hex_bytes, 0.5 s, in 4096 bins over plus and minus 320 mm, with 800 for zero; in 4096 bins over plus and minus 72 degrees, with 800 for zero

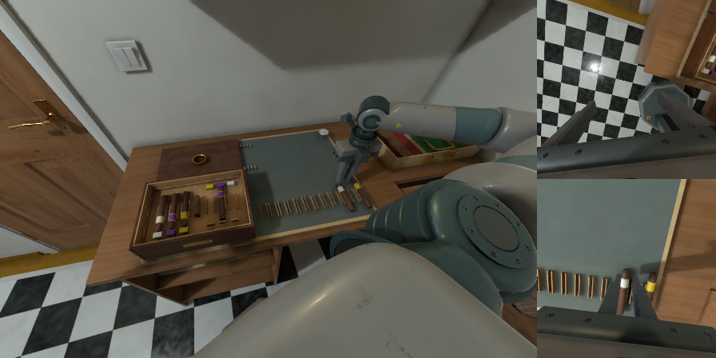R 267 535 442, 0 100 0, 98 0 21, 22. L -558 328 44, 0 100 0, 80 0 60, 128. Base. Head -37 50. Camera 1430, 0 77 64, 100 0 0

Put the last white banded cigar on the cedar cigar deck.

7FF7FE8A6800800800D39800800800800800800000800800800800800
